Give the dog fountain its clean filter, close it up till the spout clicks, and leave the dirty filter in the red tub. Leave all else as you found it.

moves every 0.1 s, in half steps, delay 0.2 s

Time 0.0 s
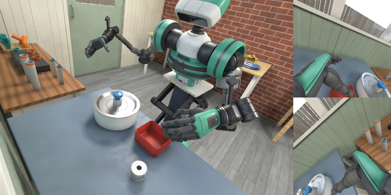C534 R441584467528538412405523480096t515488623i521606624m504606625r487607622l472604602e512607551 L533584343428550547557506582096t515512623i521394624m504394625r487393622l472396602e618619392

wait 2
Li501500500r500511501l500502501
Li502500500m501500500r500542494l502524507
Li502500500m502500500r502563467l506554496
Lr503550448l507561468
Ll505538455
Ll501511465
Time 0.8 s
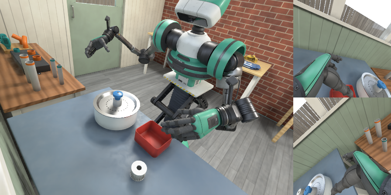C534 R441584467528538412405523480096t515488623i521606624m504606625r487607622l472604602e512607551 L533584343428550547557506582096t515512623i523395624m505394625r488438613l474424609e618619392

Ll500500486
Li500502501r500500495l500499494
L498496500498502500500t500494501i500509501m500506500
L497492503496504499500t500489501i500514501m500512500
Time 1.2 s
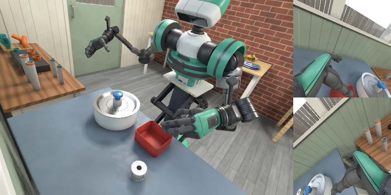C534 R441584467528538412405523480096t515488623i521606624m504606625r487607622l472604602e512607551 L533584343428550547557506582096t515512623i523394624m506394625r490460571l478462563e618619392

L492488510489510498500t500488501i501512500m500512500
L483486518481516498500i501503500m500511500
L475488524477520499500t500495500i500503500m500505500
L468490530475522497500t500493501i500504500l500500499
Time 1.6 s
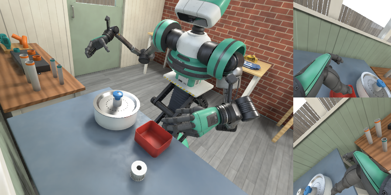C534 R441584467528538412405523480096t515488623i521606624m504606625r487607622l472604602e512607551 L532583344430553548561509579081t515502624i523408626m506405625r490460566l479461560e617619390

L466494532473524498500t501476499i499513500m500509499r500499498l501499498
L467496534471524498500t500495500i500501500m500503500r500499500l501500500
L467500534473524498500t500505499i500496500m500499500l500500501
L467500534473524498500r500500501l500500501
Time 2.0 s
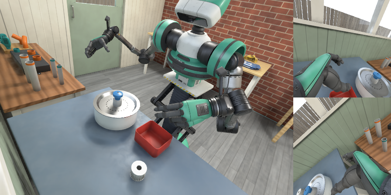C534 R441584467528538412405523480096t515488623i521606624m504606625r487607622l472604602e512607551 L526581350439563548573522565062t515491625i524414626m506412625r490460566l479461559e616616385

L467500534473524498500
L467500534473524498500
L467500534473524498500
L467502534473524498500
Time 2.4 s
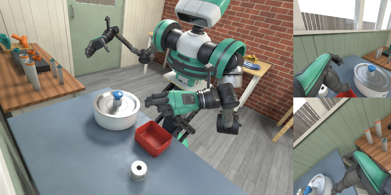C534 R441584467528538412405523480096t515488623i521606624m504606625r487607622l472604602e512607551 L519582357448574544584532544069t515495624i524411626m506411625r490460566l479461560e613614381

L469502534473524498500
L469502534473524498500e474488483
L467502534471524498500e470488484
L467504534473524498500
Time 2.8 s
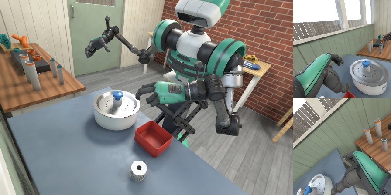C534 R441584467528538412405523480096t515488623i521606624m504606625r487607622l472604602e512607551 L512583365457583536590537521069t515495624i524410626m506411625r490460566l479461560e609611376

L469504534473524498500
L469504534473524498500
L469504536473522498500
L467504536473524498500
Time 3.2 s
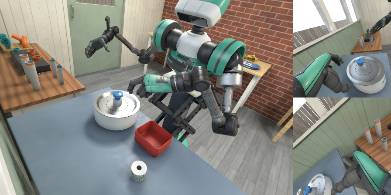C534 R441584467528538412405523480096t515488623i521606624m504606625r487607622l472604602e512607551 L505584372465590525593537495070t515495624i524410626m506411625r490460566l479461560e603607372

L467504536473524498500
L469506536473524498500
L469506536473524498500
L469506536473524498500
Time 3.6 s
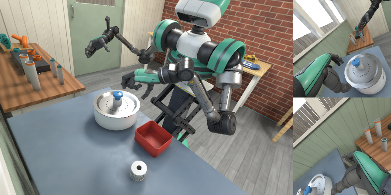C534 R441584467528538412405523480096t515488623i521606624m504606625r487607622l472604602e512607551 L498585379470595511590532471070t515495624i524410626m506411625r490460566l479461560e595603369

L469506536473524498500
L469506536473524498500
L469506534471524498500
L469506536471524498500
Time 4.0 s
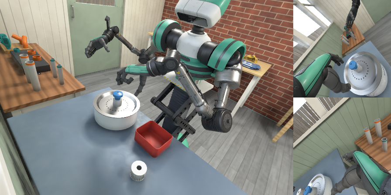C534 R441584467528538412405523480096t515488623i521606624m504606625r487607622l472604602e512607551 L492587386473596496583522449070t515495624i524410626m506411625r490460566l479461560e587599368

L470506533475522499500
L474506530477520499500
L480504523481516498500
L487502517489512498500
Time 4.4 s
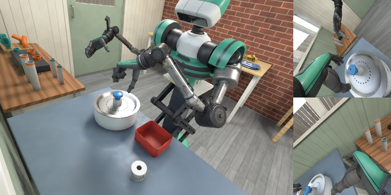C534 R441584467528538412405523480096t515488623i521606624m504606625r487607622l472604602e512607551 L485589394472594481573508432070t515495624i524410626m506411625r490460566l479461560e578595368

L495502507494506499500
L498500502
hold
hold
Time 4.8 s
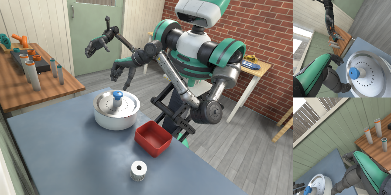C534 R441584467528538412405523480096t515488623i521606624m504606625r487607622l472604602e512607551 L482589397471592475566500425070t515495624i524410626m506411625r490460566l479461560e573592369

Lt500498500i500499500m500501500
L502508502t500493500i500504500m500505500
L502518502i500504500
L501528504t500494500m500505500
L501536504t500496500i500504500m500505500
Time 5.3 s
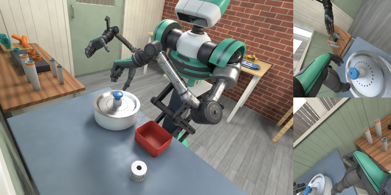C534 R441584467528538412405523480096t515488623i521606624m504606625r487607622l472604602e512607551 L482590397471592474566500425066t515493624i524411626m506412625r490460566l479461560e574592369

L500540502t500496500i500504500m501505500
L500538500t500496500i500504500m501505500
L500530500t500496500i500505500m500505500
L500522500t500496500m500505500
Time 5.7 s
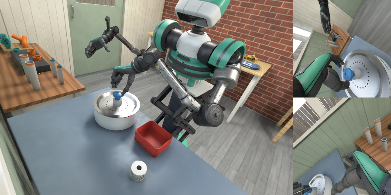C534 R441584467528538412405523480096t515488623i521606624m504606625r487607622l472604602e512607551 L482599398471592474566500425052t515486624i524417626m506420625r490460566l479461560e577596369

L500512500t500501500i500505500m500505500
Li500505500m500505500
Li500506500m500505500
Li500506500m500505500
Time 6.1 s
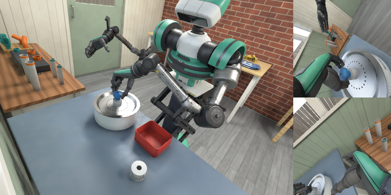C534 R441584467528538412405523480096t515488623i521606624m504606625r487607622l472604602e512607551 L482603398471592474566500425045t515485624i524423626m506426625r490460566l479461560e579598370

Li500506500m500499500
Li500506500m500499500
Li500506500
Lt500492500i500504499m500504499
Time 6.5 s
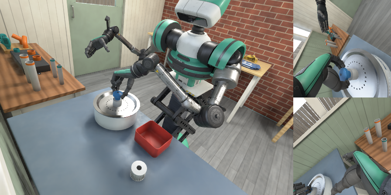C534 R441584467528538412405523480096t515488623i521606624m504606625r487607622l472604602e512607551 L482603398471592474566500425042t515486624i524429626m506429626r490460566l479461560e579598370

Lt501479497i499510497m499510497r500500497l500500498
L502500500t502467491i498516494m499515494
Lt503463489i498518494m499517494r500500497l501500497
Lt502470492i498516495m500515495r500500497
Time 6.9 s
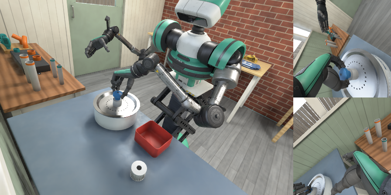C534 R441584467528538412405523480096t515488623i521606624m504606625r487607622l472604602e512607551 L482603398471592474566500425038t515483624i524432626m506429625r490460565l479461559e579598370

L500498500l501499497
L500496500t502467490i497518494m500517494r500500497
L500492500t503463488i497520494m499519493r500500497l500500498
L500486500t503459486i497522493m499520492l500500498
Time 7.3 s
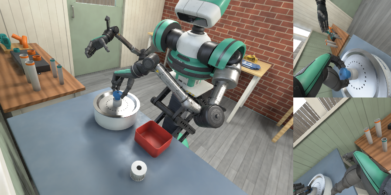C534 R441584467528538412405523480096t515488623i521606624m504606625r487607622l472604602e512607551 L482603398471592474566500425036t515482624i524432625m506430625r490460561l479460555e579598370

L500482500500500502500r500499497l500500498
L500478500l500499498
L502484502t503459485
Lt503462487i496520493m500519492r499499498l500499499
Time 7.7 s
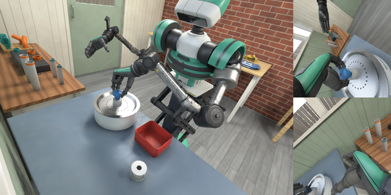C534 R441584467528538412405523480096t515488623i521606624m504606625r487607622l472604602e512607551 L482600398470592474566500425036t516482625i525433626m506430625r491459558l479460553e578597370

Lt503470492i497516495m500515495l500499499
Lr499499499
Li498516495r500498499
hold
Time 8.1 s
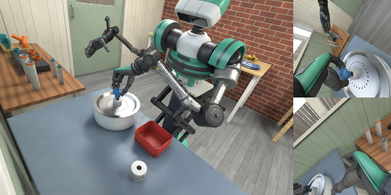C534 R441584467528538412405523480096t515488623i521606624m504606625r487607622l472604602e512607551 L482599398471592474566500425036t515483624i524433626m507430625r490458556l478458551e578597370

hold
L500490500t503474494i498513496m499513496e493502504
L498476502t503477495i498512497m499511496
L484464510500496500500t502479496i498511497
L465456516500492500500t502480496i498510497m500509497
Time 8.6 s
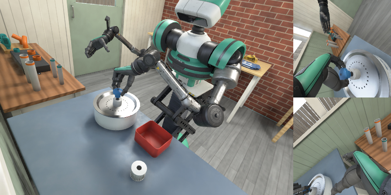C534 R441584467528538412405523480096t515488623i521606624m504606625r487607622l472604602e512607551 L482599398471592474566500425036t515483625i524433626m506430626r490457555l478458551e577597370

L441458529500490500500t502481496
L423466540498488500500t502482496i498509497m500508497e427452522
L411482544498486500500e435436512
L411500542498486502500t501479496i498510497m500509497e442440517
